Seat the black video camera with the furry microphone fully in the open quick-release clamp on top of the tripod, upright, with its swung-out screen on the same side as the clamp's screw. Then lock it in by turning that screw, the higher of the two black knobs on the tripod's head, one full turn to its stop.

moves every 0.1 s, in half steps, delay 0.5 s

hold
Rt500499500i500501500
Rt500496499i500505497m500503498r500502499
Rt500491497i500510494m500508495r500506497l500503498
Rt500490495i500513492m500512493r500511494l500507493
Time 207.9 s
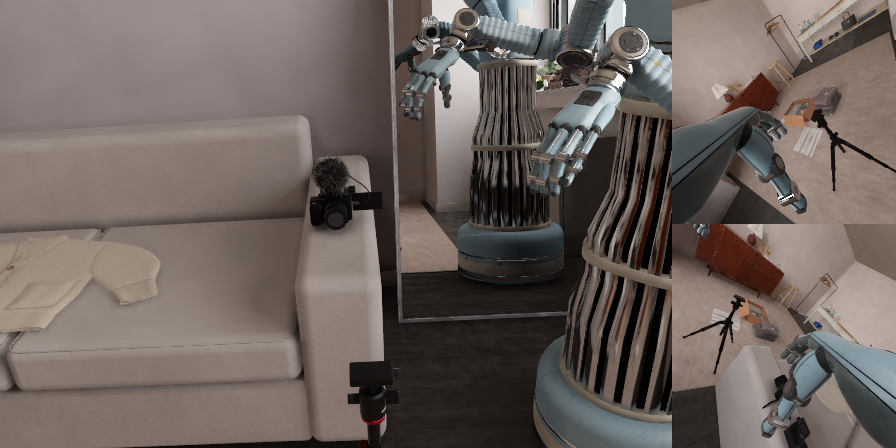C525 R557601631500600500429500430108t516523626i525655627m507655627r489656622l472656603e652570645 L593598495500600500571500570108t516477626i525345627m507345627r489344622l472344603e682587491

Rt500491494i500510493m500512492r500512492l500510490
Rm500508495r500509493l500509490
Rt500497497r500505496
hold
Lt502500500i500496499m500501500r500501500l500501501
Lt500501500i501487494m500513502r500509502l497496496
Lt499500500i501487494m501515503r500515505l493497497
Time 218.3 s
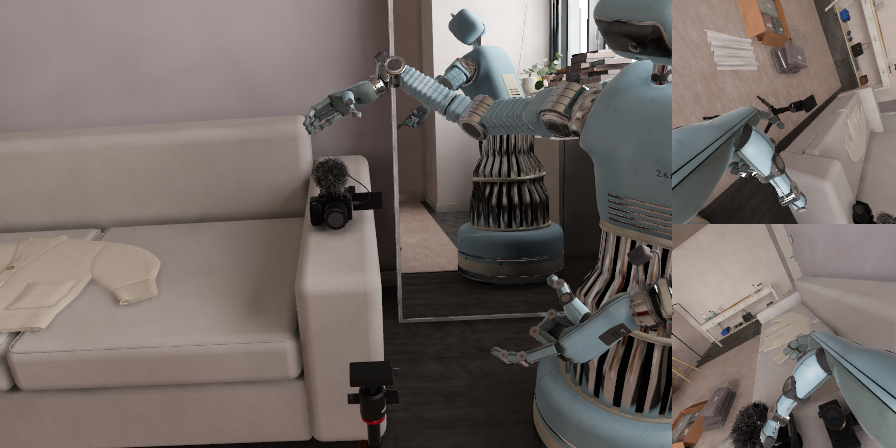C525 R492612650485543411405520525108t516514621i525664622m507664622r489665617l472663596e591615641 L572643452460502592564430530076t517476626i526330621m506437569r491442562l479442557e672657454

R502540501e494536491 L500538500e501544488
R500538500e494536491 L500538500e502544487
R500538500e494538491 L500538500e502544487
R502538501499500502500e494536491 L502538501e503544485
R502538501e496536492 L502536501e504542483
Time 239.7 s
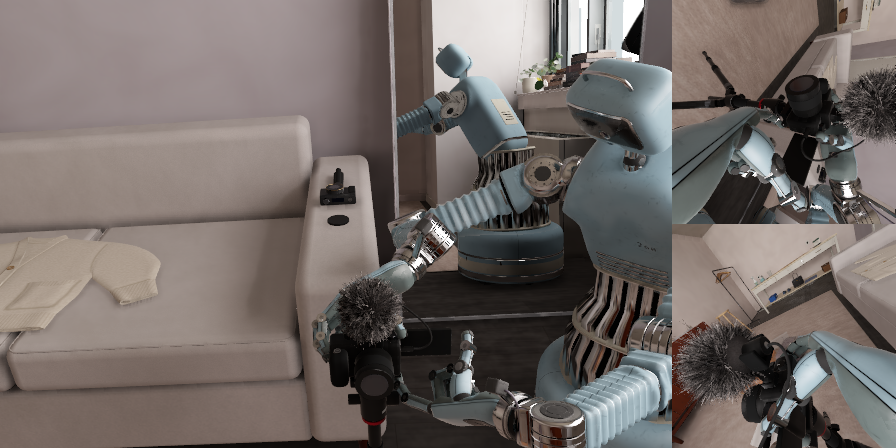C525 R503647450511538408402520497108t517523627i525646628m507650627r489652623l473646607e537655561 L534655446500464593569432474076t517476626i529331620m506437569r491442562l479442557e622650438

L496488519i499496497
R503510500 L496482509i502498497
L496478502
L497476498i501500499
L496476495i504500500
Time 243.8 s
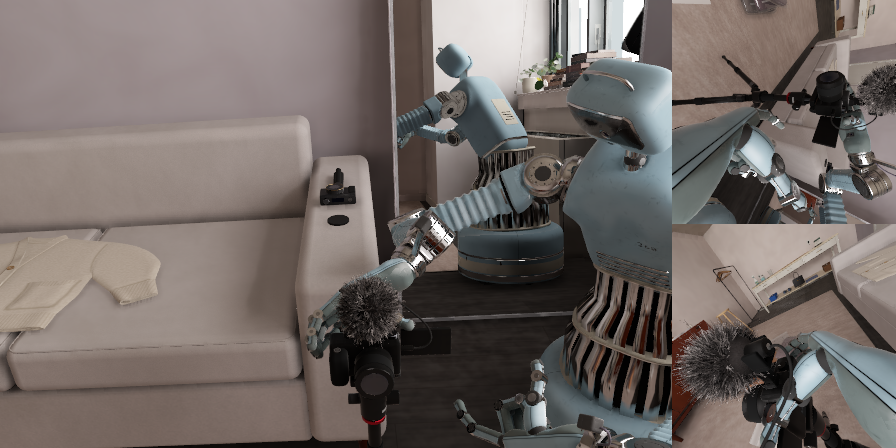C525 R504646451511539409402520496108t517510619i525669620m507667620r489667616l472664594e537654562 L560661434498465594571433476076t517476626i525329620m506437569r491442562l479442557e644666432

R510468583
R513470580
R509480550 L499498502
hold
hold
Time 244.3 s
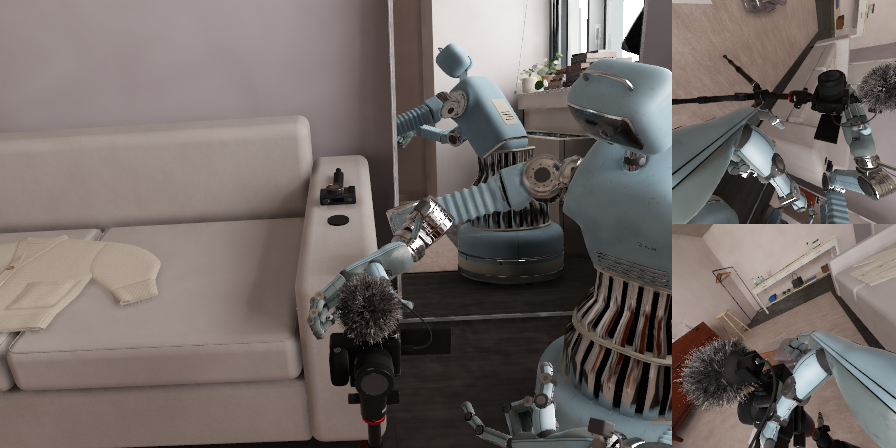C525 R504640463511539408402520497108t517511620i525667620m507667620r489667615l472664594e537649575 L561661433499465593571434476076t517476626i525329620m506437569r491442562l479442557e644666432

R500498500 L502500501
hold
R500498500
L500498500
hold
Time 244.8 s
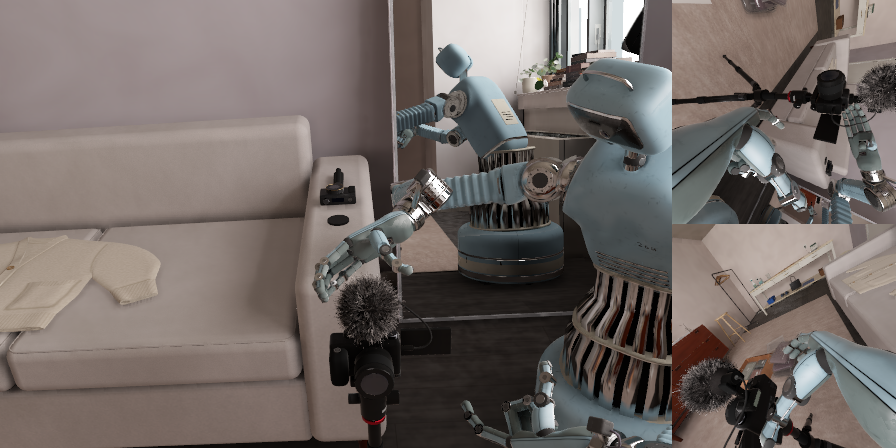C525 R506636476511539409402520496108t517511620i525667620m507667620r489667615l472664594e539644586 L561661434499465594571434476076t517476626i525329620m506437569r491442562l479442557e644666432

hold
hold
hold
hold
hold
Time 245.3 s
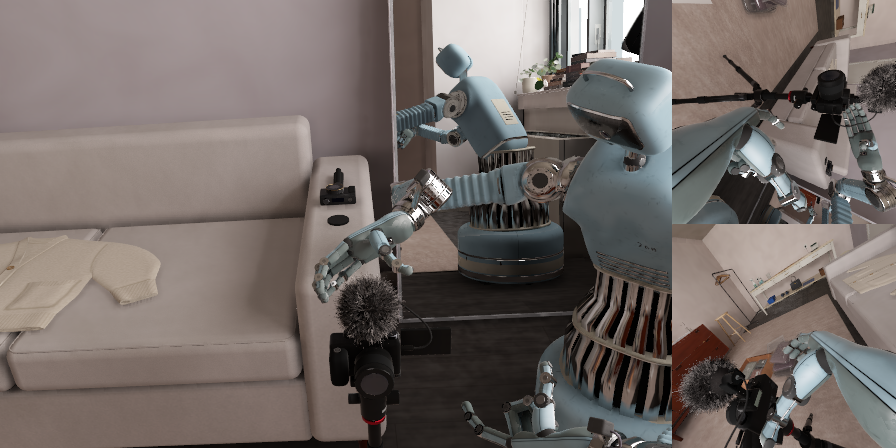C525 R506635476511539409402520496108t517511620i525667620m507667620r489667615l472664594e539644586 L561661434499465594571434476076t517476626i525329620m506437569r491442562l479442557e644666432

hold
hold
hold
hold
hold
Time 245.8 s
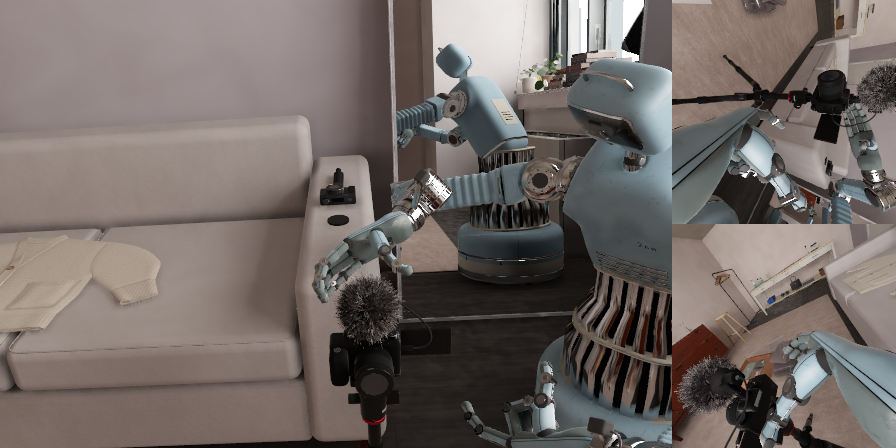C525 R506635476511539409402520496108t517511620i525667620m507667620r489667615l472664594e539644586 L561661434499465594571434476076t517476626i525329620m506437569r491442562l479442557e644666432

done
